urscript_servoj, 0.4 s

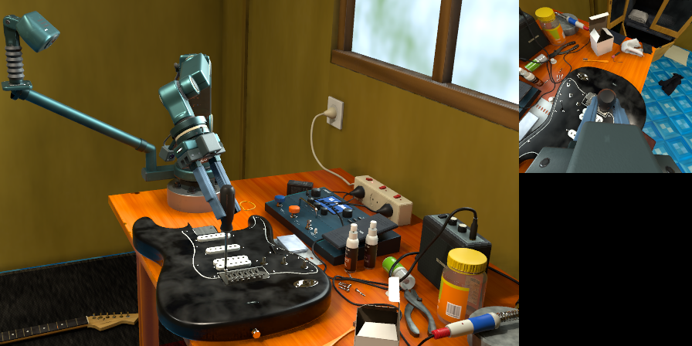R joints 19 38 56 30 57 -51, 457 -95 896, 59 24 -77, 37 -93 0, 25. Camera 1474 -485 1359, -86 38 -34, 40 92 3
servoj([0.3377, 0.6697, 0.9844, 0.5189, 1.0016, -0.8941])
rq_move(175)

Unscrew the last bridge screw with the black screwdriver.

servoj([0.1318, 0.4856, 1.3808, 0.0533, 0.5866, -0.0760])
rq_move(255)
